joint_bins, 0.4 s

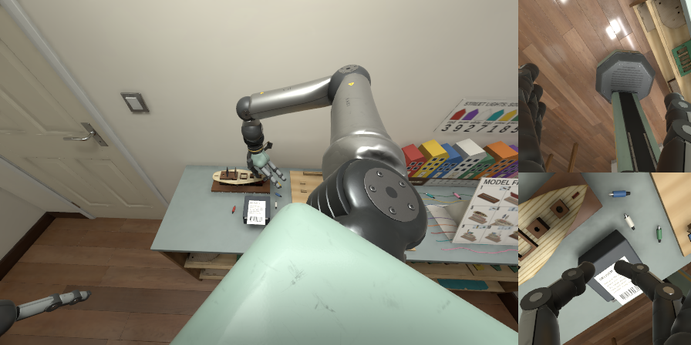R joints 105 71 -123 105 -80 4 -62, 405 -447 177, -17 -2 -99, -98 -8 17, 20, tips 0 -19 145, 23 103 129, 0 18 147, -23 102 129. L joints 125 45 -122 127 -71 15 -103, 432 222 303, 0 0 -100, 0 -100 0, 126, tips 0 76 145, 23 -74 147, 0 -74 147, -23 -74 147. Torso joints 840. Base. Head -51 49. Camera 104 -62 764, 41 -51 -75, -78 -63 0

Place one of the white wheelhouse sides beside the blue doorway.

122 189 132 170 124 107 171 40 128 128 128 128 128 128 128 128 128 128 128 128 128 128 128 128 128 128 128 255 128 128 128 128 128 128 128 128 128 128 128 128 128 128 128 128 128 128
